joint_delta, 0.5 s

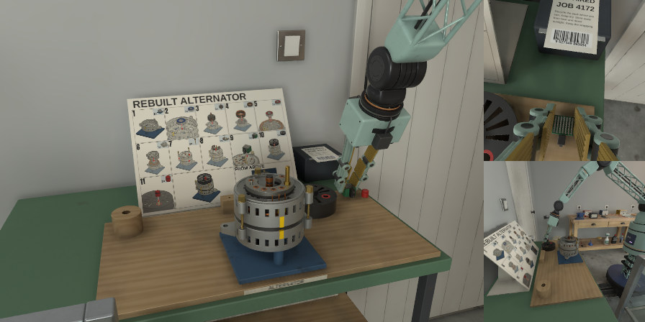R joints 0 56 84 1 16 -1, 1073 -7 51, 41 0 -91, 0 -100 0, 29. Torso joints 147. Camera 245 492 470, 90 -23 -36, -26 -97 -2

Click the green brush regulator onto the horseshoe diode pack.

R465436538455529575472
